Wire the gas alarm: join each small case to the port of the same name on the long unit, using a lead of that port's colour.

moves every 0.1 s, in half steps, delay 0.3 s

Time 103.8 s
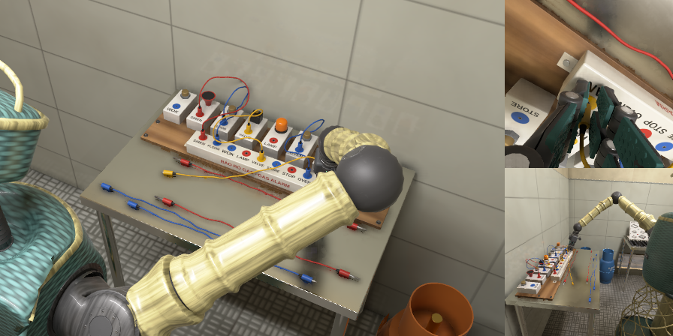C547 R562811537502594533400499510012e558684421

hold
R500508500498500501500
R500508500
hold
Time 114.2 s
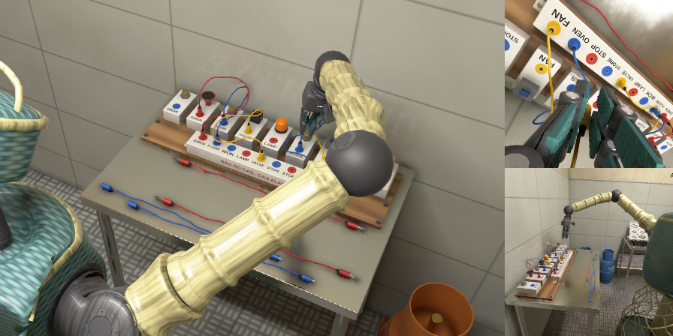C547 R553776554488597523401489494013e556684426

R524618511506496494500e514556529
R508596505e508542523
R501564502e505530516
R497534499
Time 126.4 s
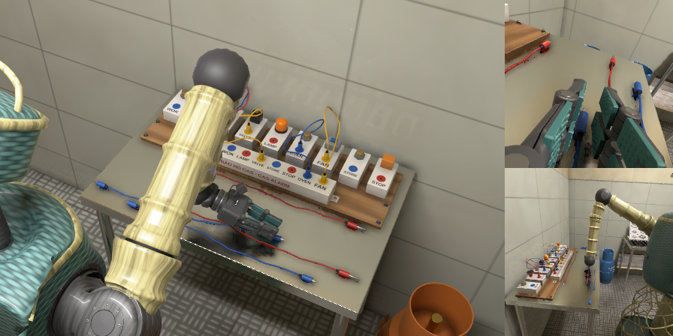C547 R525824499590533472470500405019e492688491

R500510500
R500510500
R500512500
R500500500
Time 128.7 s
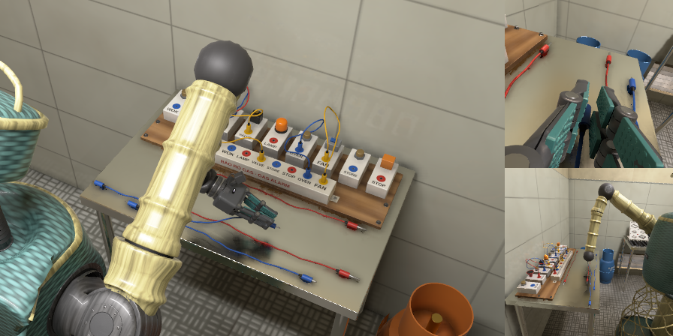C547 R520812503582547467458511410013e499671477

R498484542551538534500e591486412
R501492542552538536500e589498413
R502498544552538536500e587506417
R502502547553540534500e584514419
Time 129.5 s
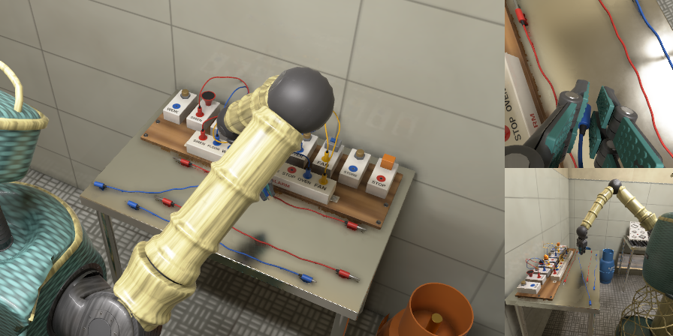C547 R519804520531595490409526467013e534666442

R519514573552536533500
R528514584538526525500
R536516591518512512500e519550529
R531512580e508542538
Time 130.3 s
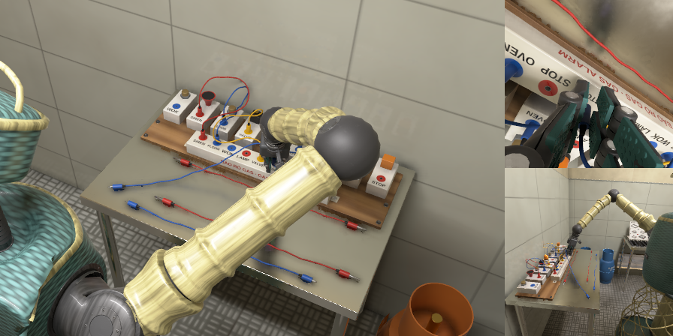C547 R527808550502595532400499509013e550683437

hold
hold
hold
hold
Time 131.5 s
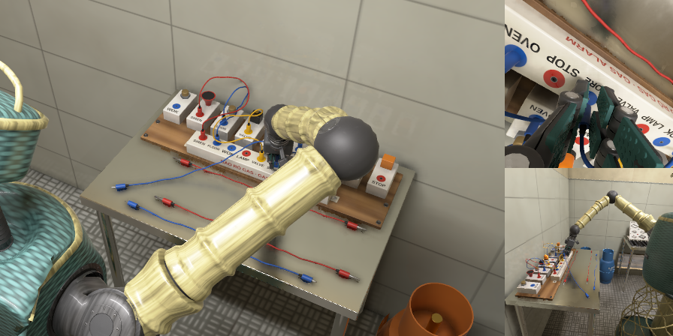C547 R528810552502595533400498509013e550684438

hold
R500516500
R501528497
R501532497e504518509
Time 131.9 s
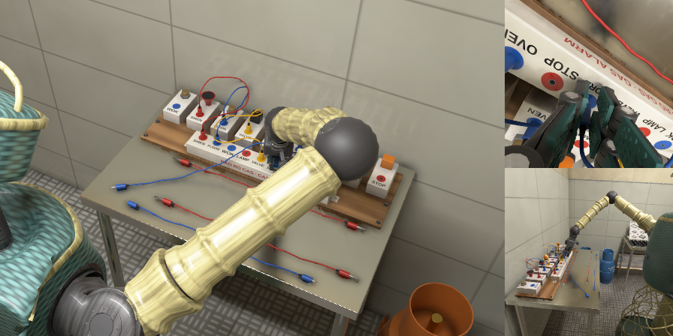C547 R528811552501594533400498509013e550685439

R501528497e505518508
R502524496e502514511
R501522497e501512509
R502510499e501508504
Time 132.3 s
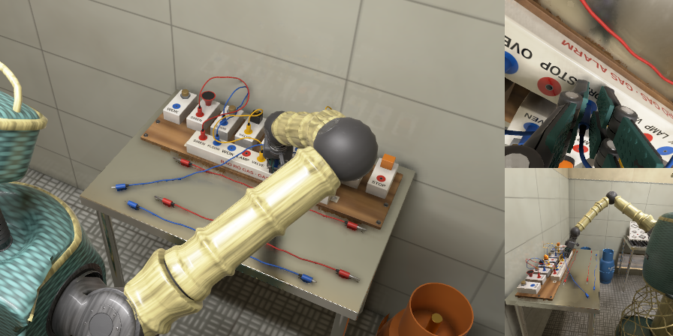C547 R528814552502594535400498509013e551686439

R500498500
R500496500
hold
hold
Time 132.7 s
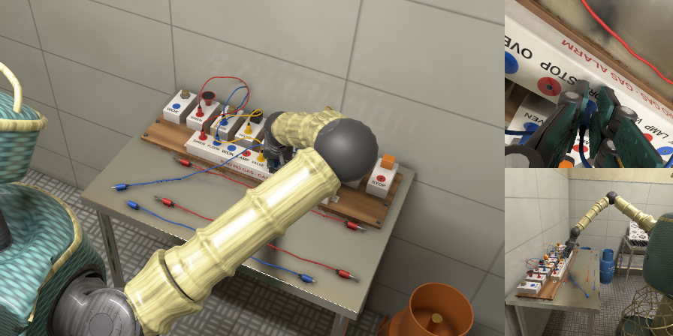C547 R528814552501594534400498509013e551686439

R500496500500500500510
hold
hold
hold
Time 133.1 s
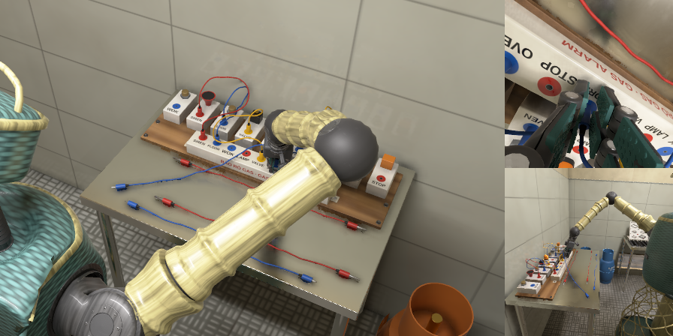C547 R528813552501594533400498509013e551686439

R498492497
R497478492
R498450482500500500507
R498420471e507466445
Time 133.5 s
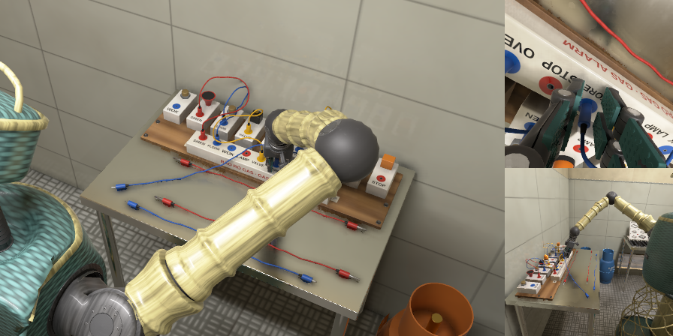C547 R528813552501594533400498509023e551686439

R492396465497502502500e507460431
R481386460493506507500e503458431
R455396465486510511500e494462451
R423418469480516518500
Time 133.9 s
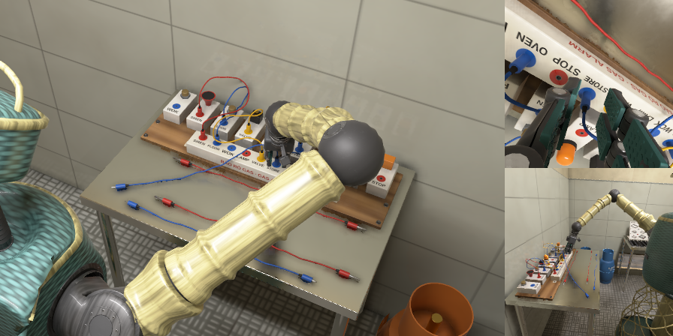C547 R528797546501595532401498510030e552678428

R393448479475520524500
R378476488468522528500e473490546
R374500496465524530500e476508566
R377514501464528533500e480522575
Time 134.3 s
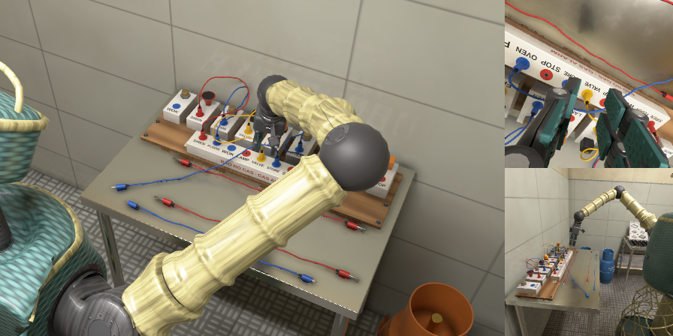C547 R513779540492598521403488521030e548671423

R378520503462528534500e484532577
R381522504462528537500e488542577
R383524507462530537500e490552573
R386524508460532538500e494560571
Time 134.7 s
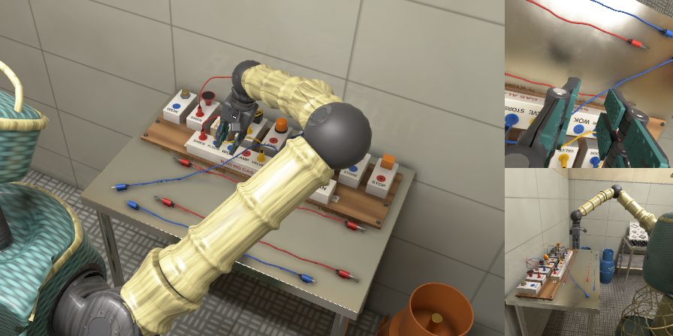C547 R488781539473596498414476544030e543674438

R383526507460532538500e496566567
R386526508460532538500e498570563
R386528508462532537500e500578559
R386528508462530537500e503582556
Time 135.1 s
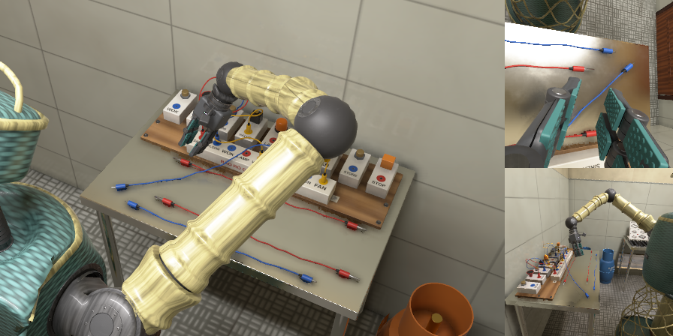C547 R463785540447583482433473570030e541684452

R385534506464530536500e502588554
R385542506464530533500e500598552
R393560505466528532500e500606548
R407582503469526530500e499620546
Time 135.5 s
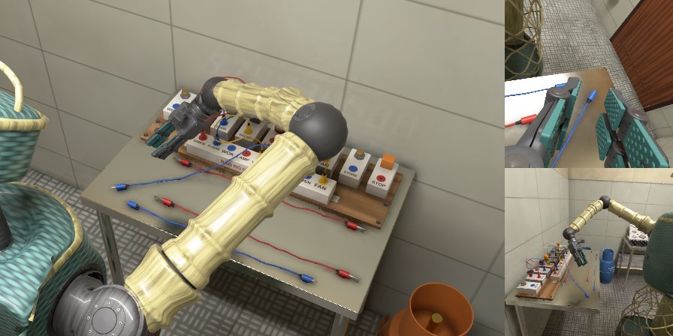C547 R439791541424560475457482588030e540700465

R431598504476522525500e502626537
R459606503481516519500e501624528
R479594501489510512500e501596516
R492566498e500558507
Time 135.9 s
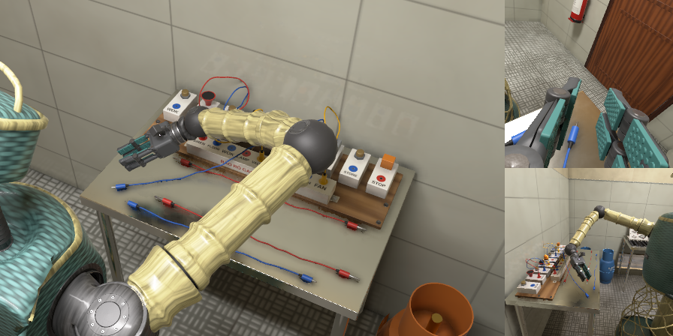C547 R420807542410538479476496597030e540723474

R497534499e501526502
hold
hold
R500502500
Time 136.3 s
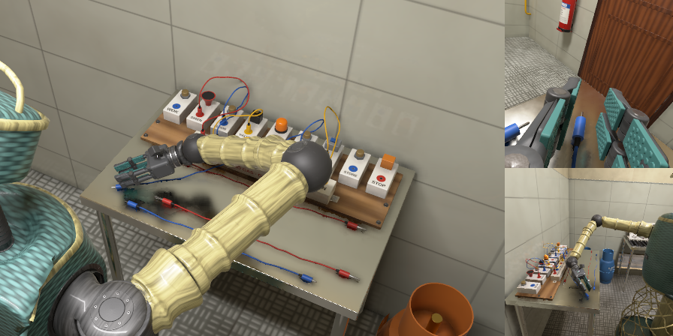C547 R417821542407532481480500598030e539738477

hold
R500502500500500500489
R497506499
R497510499
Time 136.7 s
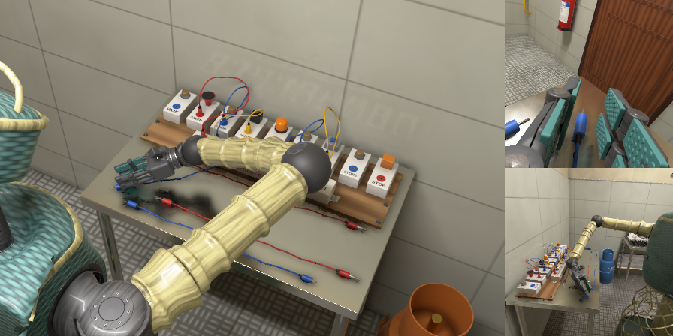C547 R417821542407533481480500598030e539738477

R500512500499498498500
R500512500
R500510500
R500512500
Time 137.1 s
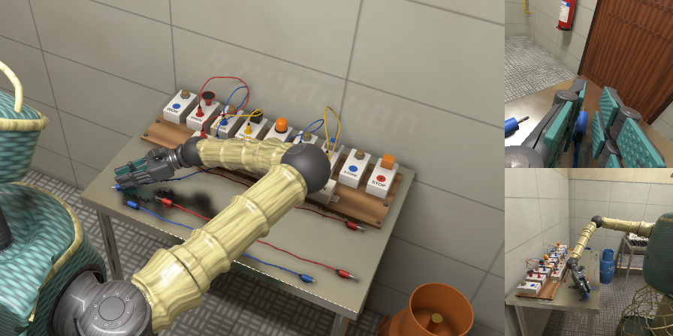C547 R417823542408533481480500598019e539739478

R500512500
R500512500
R500510500
R500500500
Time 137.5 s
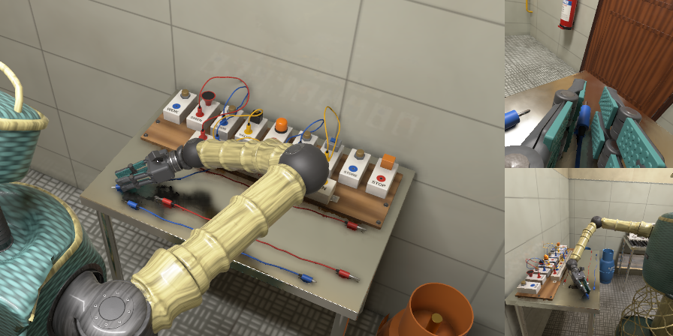C547 R417826542408533480479500598019e538740478

hold
hold
hold
hold
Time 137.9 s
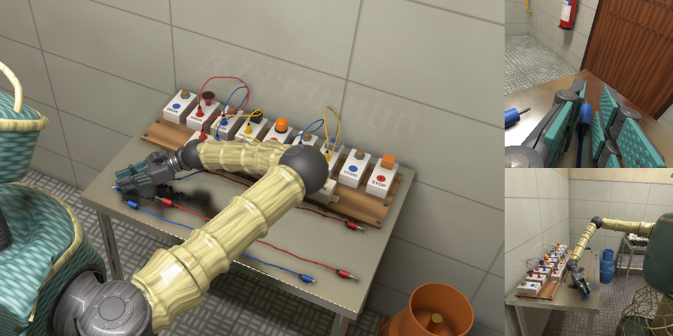C547 R417826542408533480479500598019e538740478

hold
R498500501500500500481
hold
hold
hold
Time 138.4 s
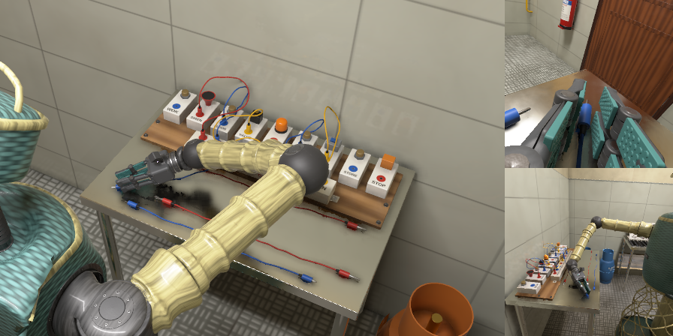C547 R417826542408533480479500598019e538740478

R502492499
R506476501
R516450502502500499500
R529420500503498493500
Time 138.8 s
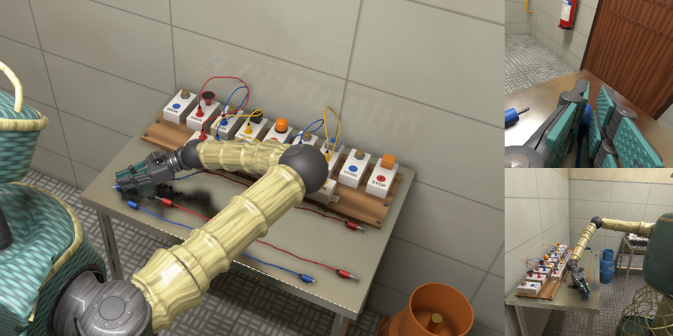C547 R417826542408533480479500598012e538740478

R547400496507496488500e519402464
R570396490510492482500e522388450
R590408484510492479500e520384442
R607422478512490475500e517384434
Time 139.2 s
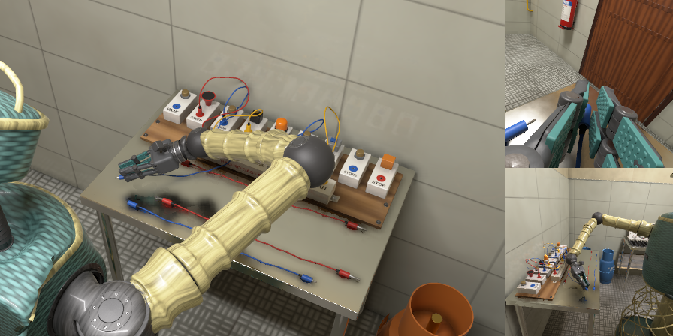C547 R424810542409538481478498598012e541725473

R615440471515490471500e515394428
R622452468514488467500e511402426
R626460466516488466500e507408426
R627466468518488462500e503412424
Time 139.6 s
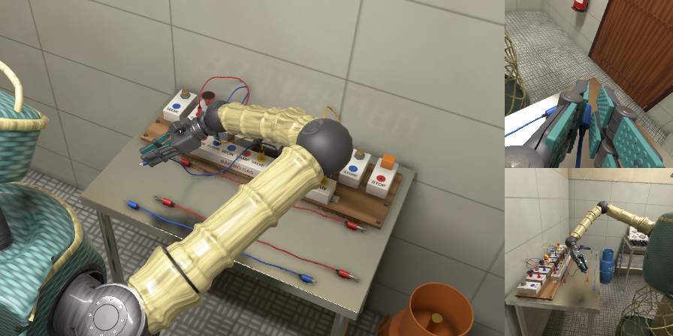C547 R446794538419555481472493596012e546702458

R629468467520486461500
R626472466519486459500
R629474471519488459500e489428428
R631476482519486459500e489440436
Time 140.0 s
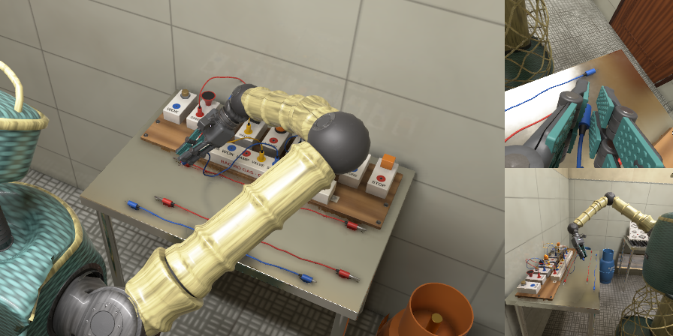C547 R473786531437576484462488592012e548684441

R633482495519486459500e486450449
R634488508520488458500e483456463
R635492520519488459500e483464478
R634494530519488459500e482472490
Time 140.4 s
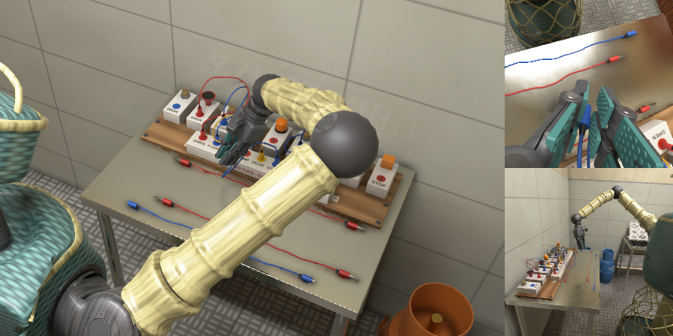C547 R501781527462592492450487586012e546671427

R633498540519488459500e483480499
R631502544518488462500e485488507
R633502547518490465500e490496514
R631502548517492467500e495502518
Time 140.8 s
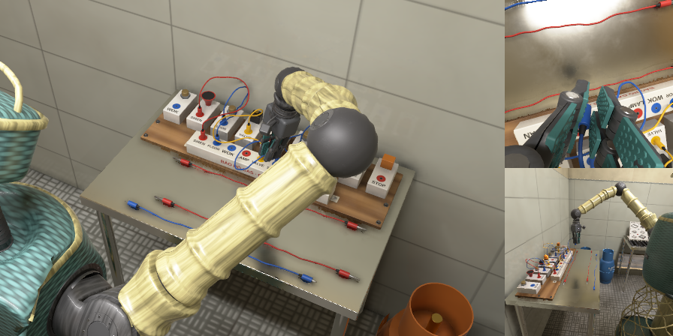C547 R529779533490599504440491579012e544666424

R630506549515492469500e500510522
R630512549515492471500e505520526
R620534546512494475500e512534533
R604566540510496482500
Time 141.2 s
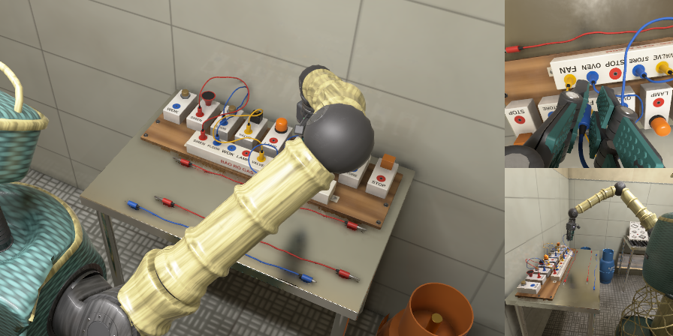C547 R557780543511598515433496574012e543667427

R579596530507496488500
R546610520
R521598510e510550541
R507570503501500497500e506536527
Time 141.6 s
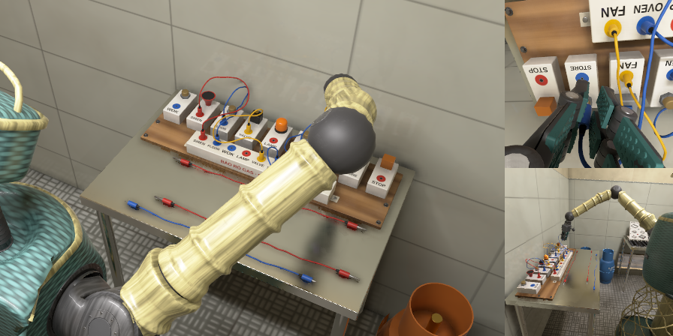C547 R579792551522595522430499572013e547677435

R500540500
hold
hold
hold
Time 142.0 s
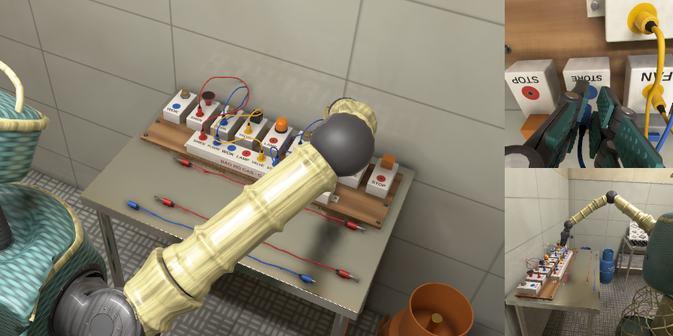C547 R582808552524594523430500571013e548685441

R498506501
R500510500499500498500
R500514500
R498514501
R500510500
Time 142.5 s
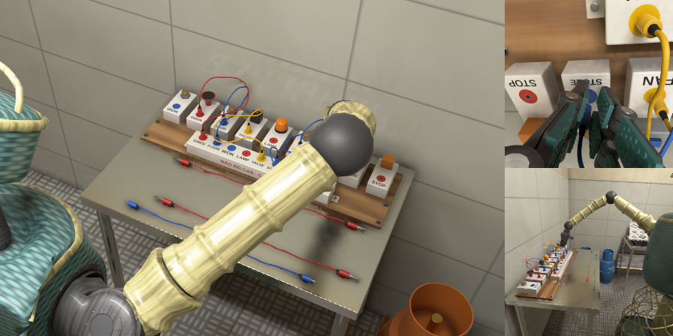C547 R582809552524594523430500571013e548685442

hold
R499502498
hold
hold
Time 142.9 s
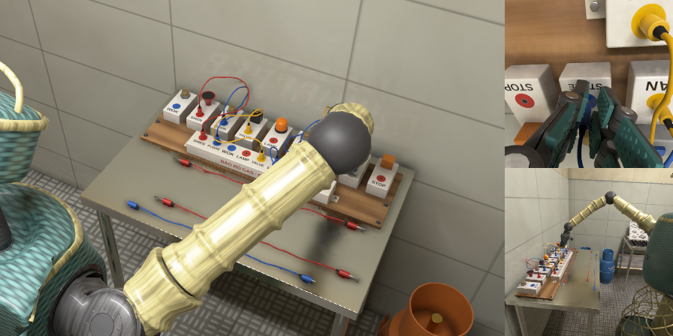C547 R582811552525594523430501571013e548686443

R499514498
R501526497
R501532497
R501532497
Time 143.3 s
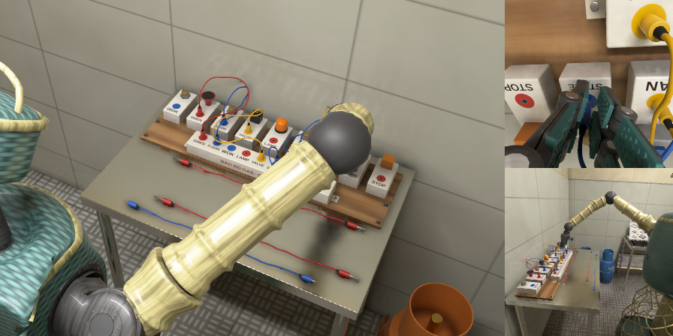C547 R582812552525594523430501571013e548686444

R501532497
hold
R501512497
R500500500e508508495
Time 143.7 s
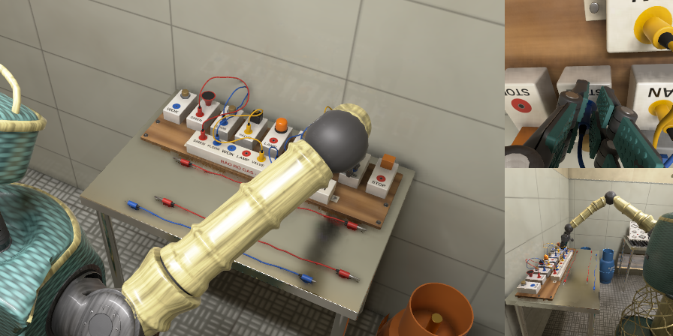C547 R582814552526593525430501571013e547686445

R500496500e508506495
Re505504497
R497496499
hold
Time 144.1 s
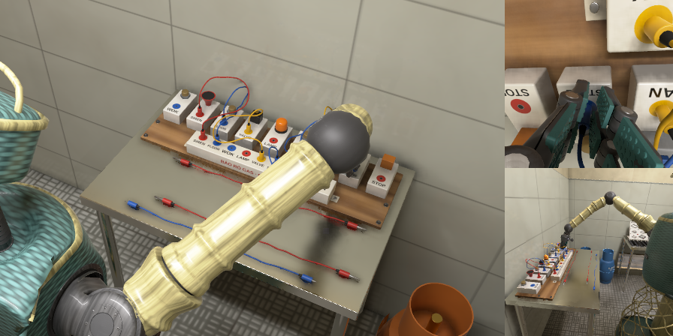C547 R582814552524594523430501571013e548687444

R497496499499500498510
hold
R499496498500500500500
hold
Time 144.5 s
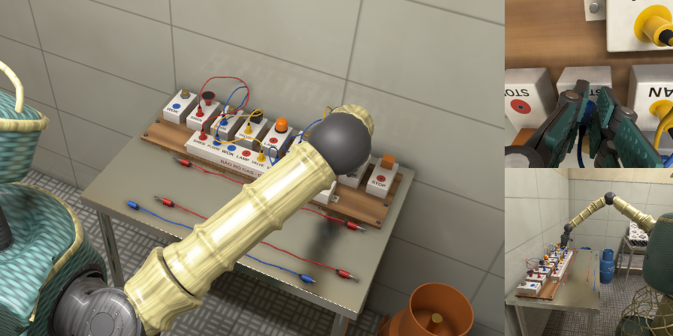C547 R582814552525594522430501571017e548687445

hold
R496488498
R491470494500500500507
R482438488e495462470
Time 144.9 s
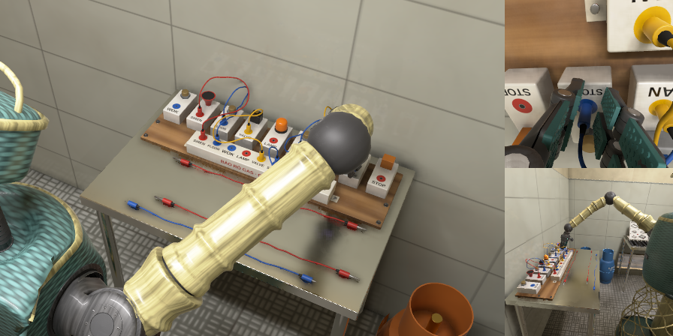C547 R582814552524594523430501571023e548687444

R475410480e492446455
R473392472492494498500e487440451
R474390467481484496500e483446456
R478402459467472493500e480456470
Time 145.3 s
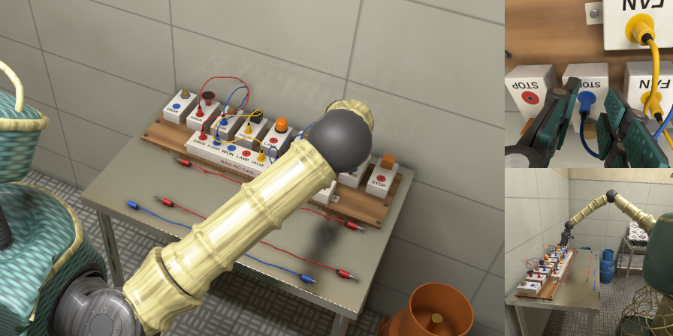C547 R579802550525594523430501571030e547679438

R486422449455460489500e477464486
R492450441448456486500e478474503
R501474435445454485500
R505496435444452487500
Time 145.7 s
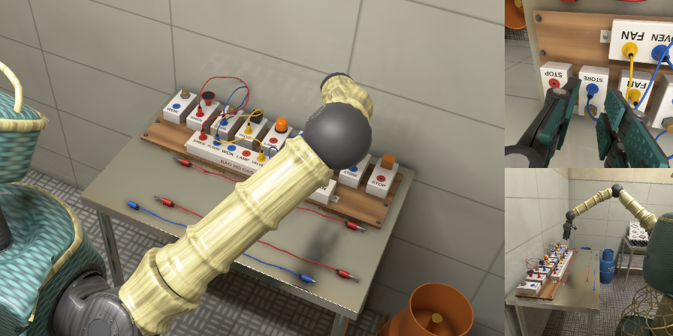C547 R575781541527596508418519554030e543669431

R508512440444452487500
R509522449442452485500
R510526453442452485500e472504549
R509532459444452484500e472508552
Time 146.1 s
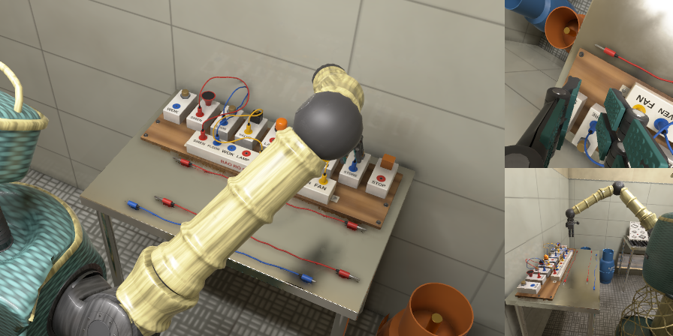C547 R576779527539590482410541511030e538665434

R509538463444452484500e469510558
R506544470444452484500e464516566
R504550476444452484500e462522570
R502556482445452485500
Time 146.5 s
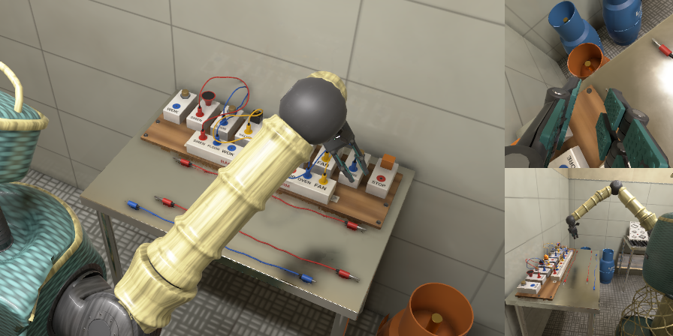C547 R578785518558574466420545461030e532666445

R502562484445454485500
R500570488447454484500e461546583
R498578494448454486500e464558581
R498586497455460489500e469568577
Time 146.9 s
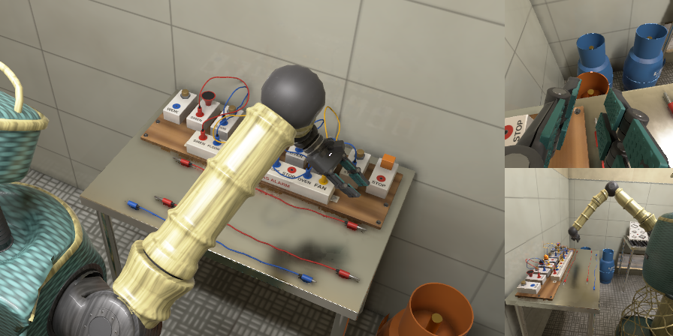C547 R580797513578552465445529422030e523672460

R497590499465468490500e476574570
R498572501480482494500
R498550501
R500524500500498500500
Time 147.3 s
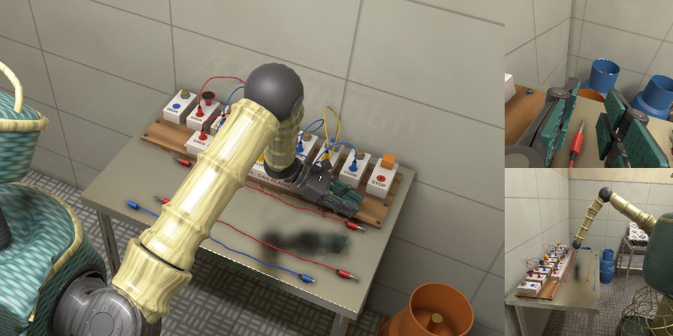C547 R579815512591534475473503404030e517686476

hold
hold
hold
R498500501500500500491
